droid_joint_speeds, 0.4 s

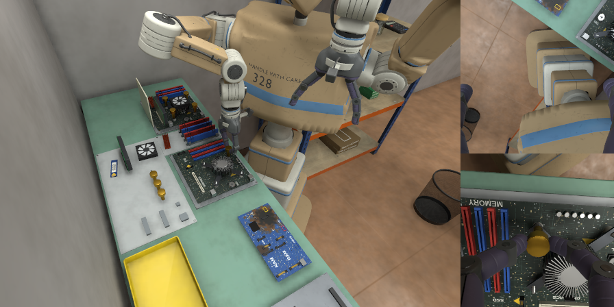R joints 110 5 -107 134 -67 3 161, 228 -114 64, 0 0 -100, 56 83 0, 17, tips 0 -16 145, 0 17 146. L joints 161 17 -111 108 -69 62 -90, 278 154 352, 0 0 -100, 0 -100 0, 126, tips 0 75 146, 0 -74 147. Torso joints 458. Base. Camera 846 180 719, -64 -30 -71, -45 89 3

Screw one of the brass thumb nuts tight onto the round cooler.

[0.01, 0.00, 0.01, 0.00, 0.00, 0.01, 0.00, 0.94, 0.000, -0.087, 0.052, 0.000, 0.122, 0.085, 0.00, 0.00, 0.00, 0.00, 0.00, 0.00, 0.00, 0.00, 0.000, 0.000, 0.000, 0.000, 0.000, 0.000, 0.000, 0.000, 0.000, 0.000]
